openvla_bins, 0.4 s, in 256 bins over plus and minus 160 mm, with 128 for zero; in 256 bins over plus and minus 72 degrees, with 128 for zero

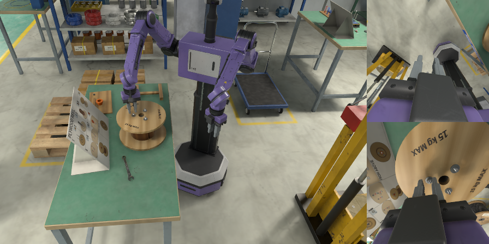R -286 -67 1488, -4 76 65, 93 -21 30, 22. L 145 47 1275, -3 76 65, -66 -51 55, 28. Base. Camera 1981, 3 -75 -66

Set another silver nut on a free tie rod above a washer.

82 98 169 129 108 111 61 128 128 128 128 128 128 77 128 128 128
